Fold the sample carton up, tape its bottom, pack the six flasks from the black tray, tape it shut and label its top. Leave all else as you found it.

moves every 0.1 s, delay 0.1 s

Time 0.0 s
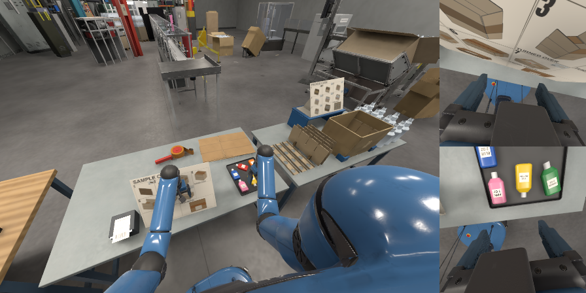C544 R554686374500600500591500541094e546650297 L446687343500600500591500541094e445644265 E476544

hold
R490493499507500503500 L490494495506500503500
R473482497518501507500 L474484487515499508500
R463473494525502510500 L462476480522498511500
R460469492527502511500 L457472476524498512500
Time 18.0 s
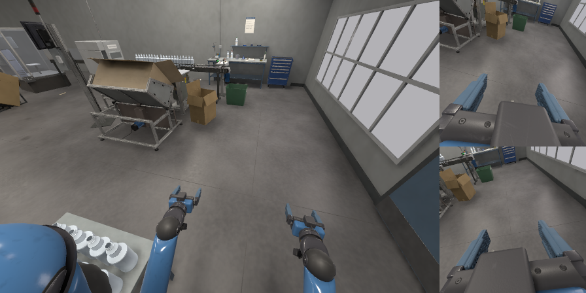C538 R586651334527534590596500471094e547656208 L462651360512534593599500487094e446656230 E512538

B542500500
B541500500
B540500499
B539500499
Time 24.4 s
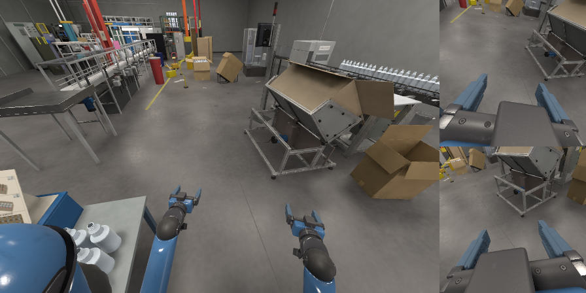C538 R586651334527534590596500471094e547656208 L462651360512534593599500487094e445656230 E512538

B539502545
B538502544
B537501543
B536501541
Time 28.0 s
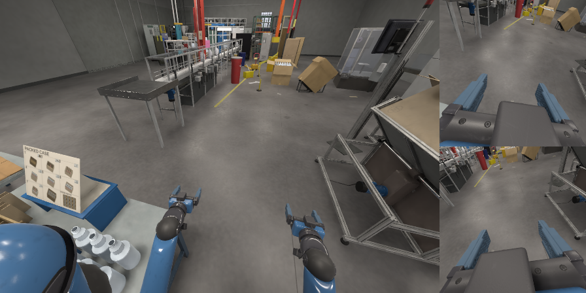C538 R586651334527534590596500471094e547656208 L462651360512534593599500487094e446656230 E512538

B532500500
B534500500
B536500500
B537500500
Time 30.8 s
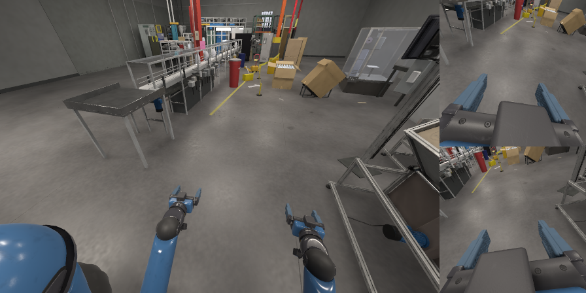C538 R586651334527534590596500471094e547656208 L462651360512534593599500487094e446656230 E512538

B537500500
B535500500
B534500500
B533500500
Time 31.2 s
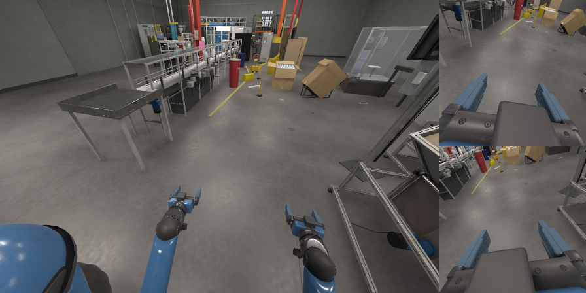C538 R586651333527534590596500471094e547656208 L462651360512534593599500487094e446656230 E512538

B531500500
B529500500
B527500500
B525500500
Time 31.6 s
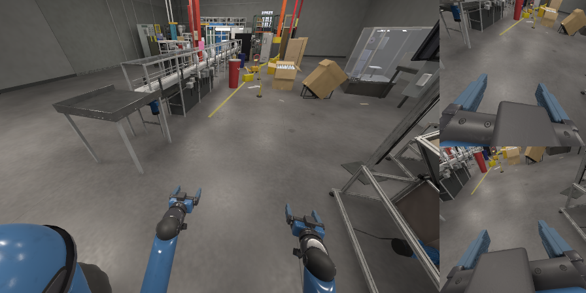C538 R586651333527535590596500471094e547656208 L462651360512534593599500487094e446656230 E512538

B523500500
B522500500
B520500500
B517500500
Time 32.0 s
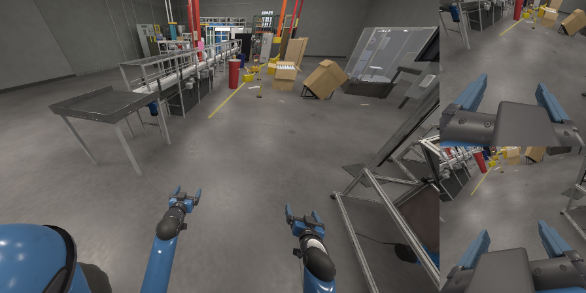C538 R586651334527534590596500471094e547656208 L462651360512534593599500487094e446656230 E512538

B515500500
B513500500
B511500500
B508500500
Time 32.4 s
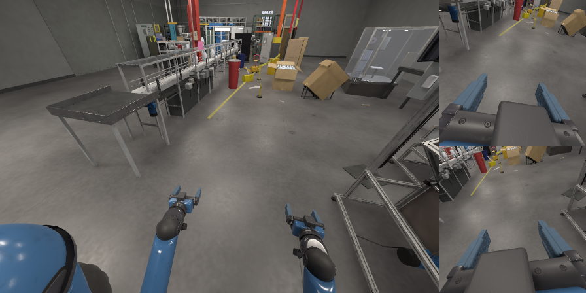C538 R586651333527534590596500471094e547656208 L462651360512534593599500487094e446656230 E512538

B506500500
B504500500
hold
B501500502
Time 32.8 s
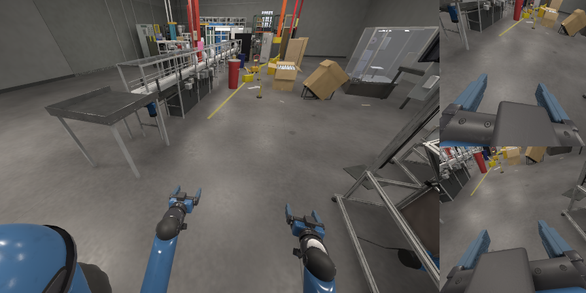C538 R586651333527534590596500471094e547656208 L462651360512534593599500487094e446656230 E512538

B503500504
B505500506
B508500509
B510500512
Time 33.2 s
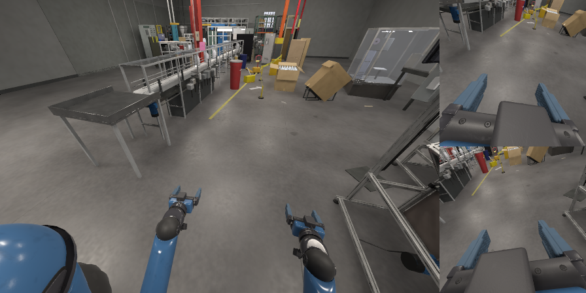C538 R586651334527534590596500471094e547656209 L462651360512534593599500487094e446656231 E512538

B513500514
B515501517
B517501520
B519500522
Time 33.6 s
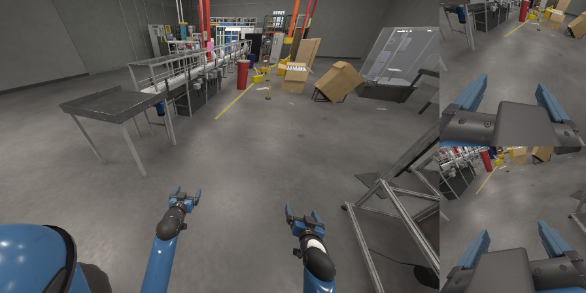C538 R586651334527534590596500471094e547656209 L462651360512534593599500487094e445656230 E512538

B521500524
B524501527
B525501530
B527501532
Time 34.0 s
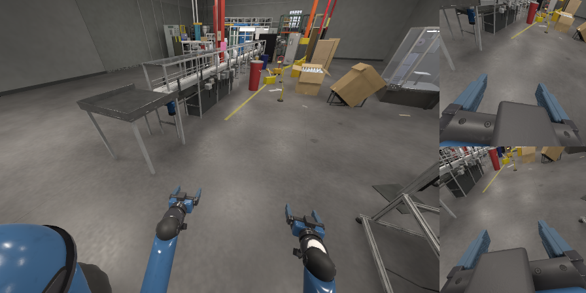C538 R586651334527534590596500471094e547656209 L462651360512534593599500487094e445656230 E512538

B529501534
B531501536
B533501538
B535501540
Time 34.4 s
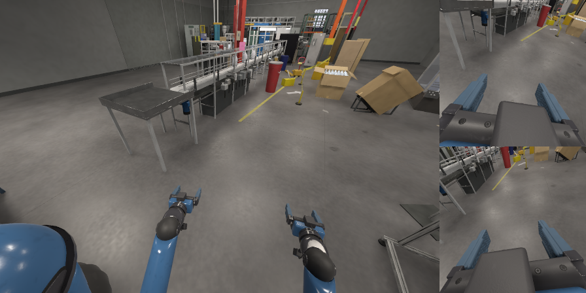C538 R586651334527534590596500471094e547656209 L462651360512534593599500487094e446656230 E512538

B536501541
B537501543
B538502545
B540502546
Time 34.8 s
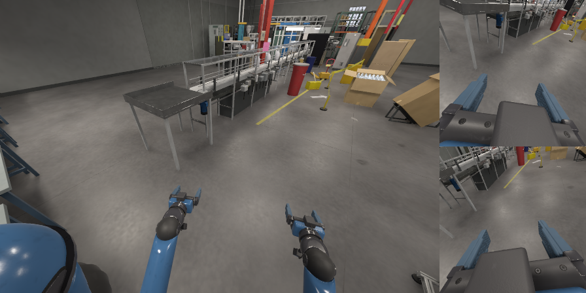C538 R586651334527534590596500471094e547656208 L462651360512534593599500487094e445656230 E512538

B541502547
B542502549
B542502549
B544502550
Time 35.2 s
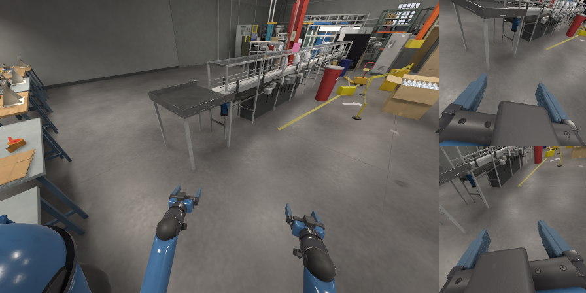C538 R586651334527534590596500471094e547656208 L462651360512534593599500487094e445656230 E512538

B544502551
B544502552
B545502553
B546502553
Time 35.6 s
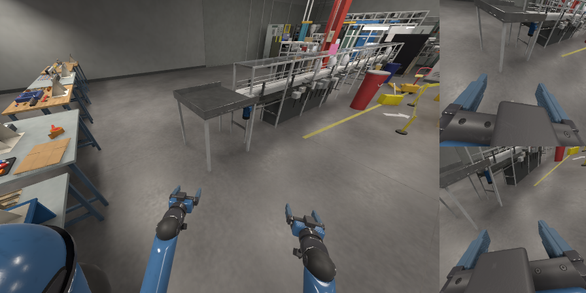C538 R586651334527534590596500471094e547656209 L462651360512534593599500487094e445656230 E512538

B545502552
B545502553
B546503553
B546503553
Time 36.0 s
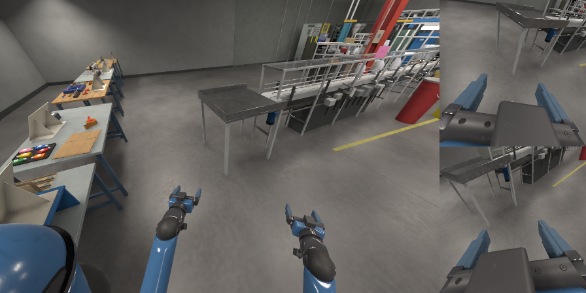C538 R586651334527534590596500471094e547656209 L462651360512534593599500487094e445656230 E512538

B545502552
B544502552
B544502551
B543502550
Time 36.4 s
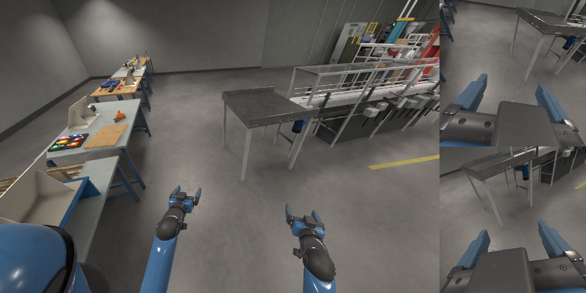C538 R586651334527534590596500471094e547656208 L462651360512534593599500487094e445656230 E512538

B542502549
B542502548
B541501547
B539501546
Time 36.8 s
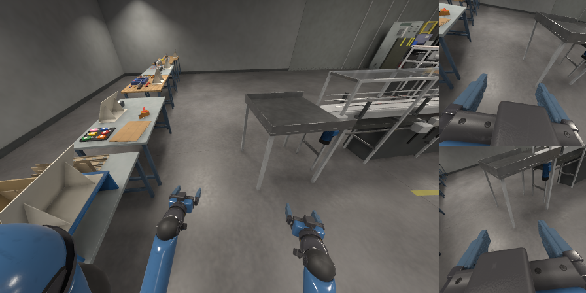C538 R586651334527534590596500471094e547656208 L462651360512534593599500487094e446656230 E512538

B538502544
B537502542
B535501541
B533501540
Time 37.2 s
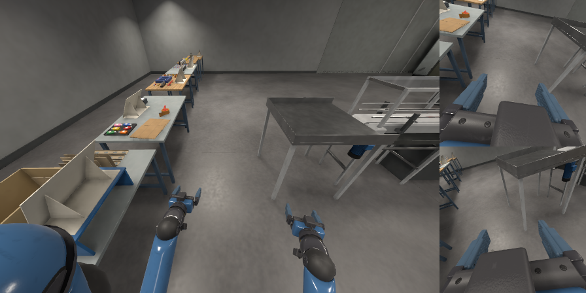C538 R586651333527534590596500471094e547656208 L462651360512534593599500487094e446656230 E512538

B532501538
B531501535
B529501533
B527501531
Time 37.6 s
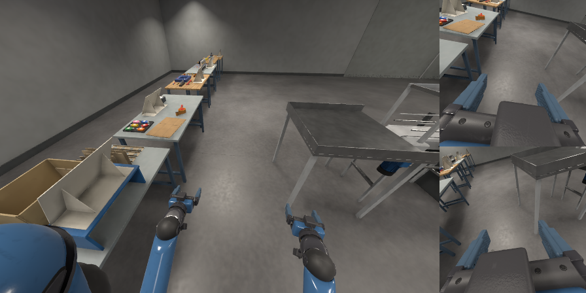C538 R586651333527534590596500471094e547656208 L462651360512534593599500487094e445656230 E512538

B524501528
B522500526
B520500524
B519500522
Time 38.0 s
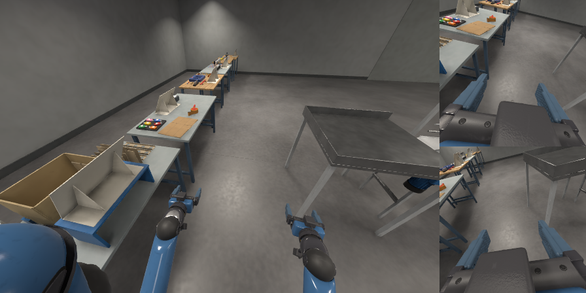C538 R586651333528534590596500471094e547656208 L462651360512534593599500487094e446656230 E512538

B517501519
B514500516
B511500513
B509500511
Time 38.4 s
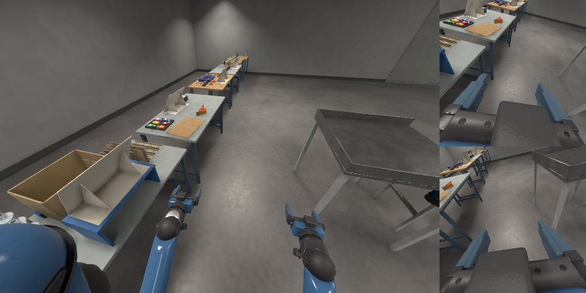C538 R586651333528535590596500471094e547656208 L462651360512534593599500487094e446656229 E512538

B507500508
B505500505
B503500503
hold
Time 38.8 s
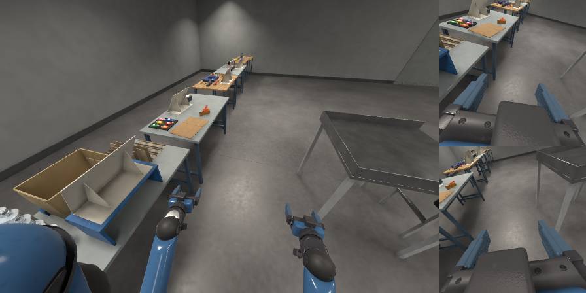C538 R586651334527534590596500471094e547656208 L462651360512534593599500487094e446656230 E512538

B502500500
B503500500
B505500500
B507500500
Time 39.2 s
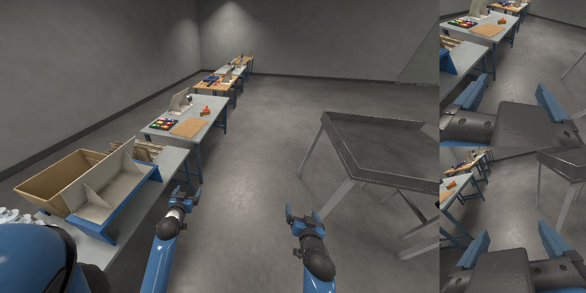C538 R586651334527534590596500471094e547656209 L462651360512534593599500487094e446656230 E512538

B510500500
B512500500
B513500500
B514500500
